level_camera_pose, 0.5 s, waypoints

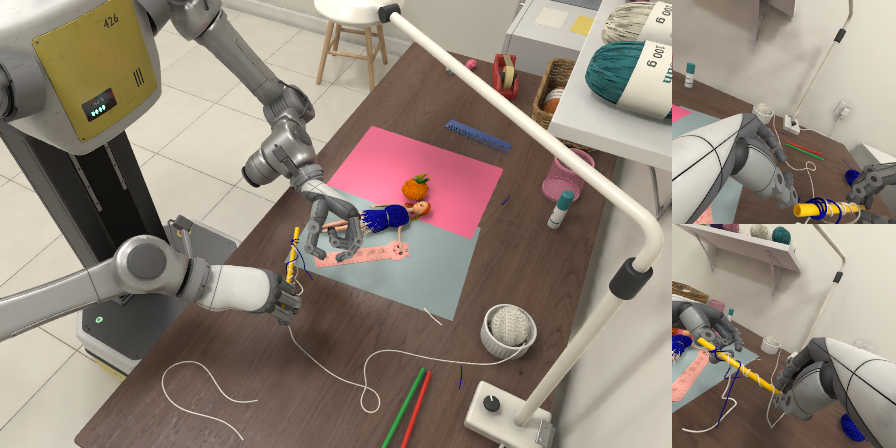R -86 705 437, 37 91 19, 92 -33 -23, 3, tips 17 41 134, 25 60 135, 7 61 135, -11 56 132. L -8 712 533, -13 50 -86, -99 0 15, 6, tips 17 -35 122, 18 -67 124, 7 -47 80, -11 -44 72. Camera 833, 0 76 65, 100 0 0
R479676359537591519592467477003t500500500i500500500m500500500r500500500 L498678383487550414401500515006t500500500i500500500m500500500r500500500

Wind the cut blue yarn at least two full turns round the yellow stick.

R479676359537591519592467477000t495514495i498493498m499494497 Lt500501499i501500500r500500499
